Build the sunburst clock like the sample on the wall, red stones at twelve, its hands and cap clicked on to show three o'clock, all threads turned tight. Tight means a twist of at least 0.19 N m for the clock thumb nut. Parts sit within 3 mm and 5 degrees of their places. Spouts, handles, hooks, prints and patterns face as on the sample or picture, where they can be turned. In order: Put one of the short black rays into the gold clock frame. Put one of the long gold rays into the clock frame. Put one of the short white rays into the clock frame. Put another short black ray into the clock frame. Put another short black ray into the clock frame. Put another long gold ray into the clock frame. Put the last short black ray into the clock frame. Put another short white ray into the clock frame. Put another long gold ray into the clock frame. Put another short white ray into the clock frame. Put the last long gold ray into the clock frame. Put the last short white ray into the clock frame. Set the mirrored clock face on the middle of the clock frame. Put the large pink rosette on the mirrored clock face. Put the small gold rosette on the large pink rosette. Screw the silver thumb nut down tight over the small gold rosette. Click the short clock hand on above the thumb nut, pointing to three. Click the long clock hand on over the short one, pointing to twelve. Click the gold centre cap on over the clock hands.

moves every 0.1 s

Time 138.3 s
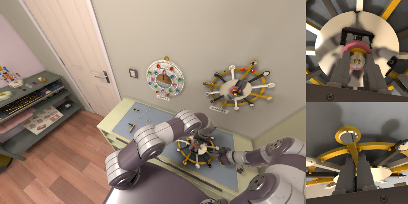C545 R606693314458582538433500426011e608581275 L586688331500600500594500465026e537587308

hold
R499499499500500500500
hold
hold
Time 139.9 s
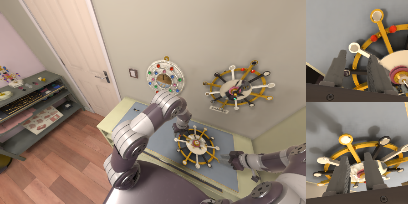C545 R615681301467589531421492440026e606569267 L548676342501600500598499521038e516565313

R523493451476529493500 L436499516500473501500
R525492446475533490540e497486493 L437499516500473501500e465493507
R524492448478533488540 L443499515500475501500
R521492454482530488540 L450499513500478501500
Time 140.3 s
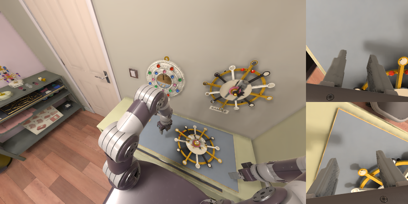C545 R626677279491599511401492486081e604559260 L523676350501600500583499556038e501562316

R516494464487523490527 L461499510500483501500
R512496476491516492500 L473499507500489501500
R506498487495509495500 L485499503501494501500
R502499495
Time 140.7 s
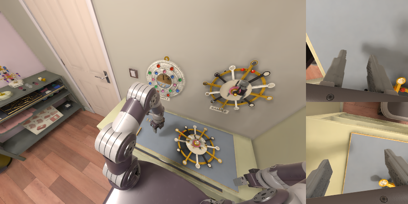C545 R630676271501600501400501508093e603555257 L513676352501600501574499567038e495560318

R500499498499500500500 L499500500500500501500
hold
hold
L491500503500499500496
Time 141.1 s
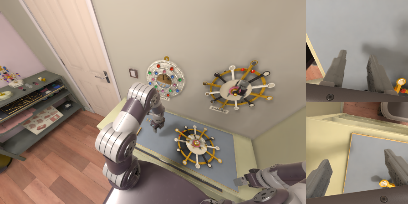C545 R630676270501600501400501507093e603555258 L513676352500600500574500567036e495561318

L481502507500497500500
L468506513500494500500
L457508518501493500500
L448509522501491500500
